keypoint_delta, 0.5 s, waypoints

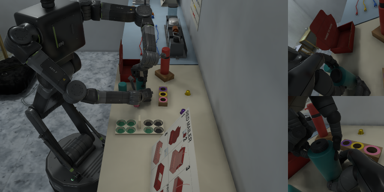R -11 954 1254, -27 64 71, 94 0 35, 51, tips 16 14 124, 24 80 125, 6 79 125, -10 43 56, -22 42 51. L -14 859 1262, 0 100 0, 59 0 -81, 50, tips 15 -14 124, 24 -79 126, 6 -79 125, -10 -43 56, -22 -41 51. Base. Camera 1778, 0 61 79, 100 0 0

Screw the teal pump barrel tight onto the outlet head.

R500500500514500505485500494t502536490i498480496m500482495r500500500l500500500 L500500500438501507565501496t501484498i499508499m501508498r500500500l501501500 B500500500
